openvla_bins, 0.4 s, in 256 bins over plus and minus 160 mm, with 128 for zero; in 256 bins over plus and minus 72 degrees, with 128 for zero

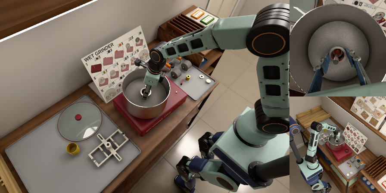R 8 -25 904, -19 50 84, 23 -81 54, 55. Base. Camera 926, 4 -54 -84

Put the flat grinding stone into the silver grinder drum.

127 133 132 128 129 129 81 128 128 128
